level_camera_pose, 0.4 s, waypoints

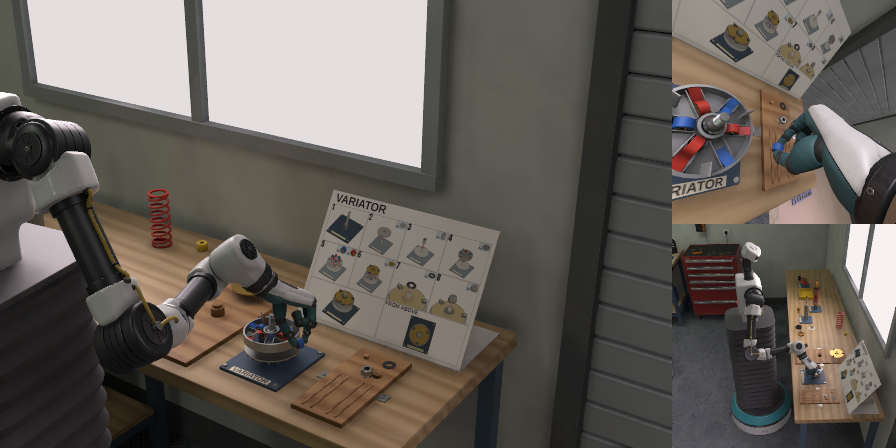R -72 921 1571, 14 98 -16, 91 -6 42, 1, tips 15 34 124, 17 56 125, 7 43 66, -10 40 59, -21 40 54. Base. Camera 1028, 0 40 92, 100 0 0
R482730643514598484591494542001t500500500i500500500m500500500r500500500l500500500 B500500500

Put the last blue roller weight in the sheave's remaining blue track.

R471726652502600496600498502000t501511497i501490496m500500497r500501498l500501498
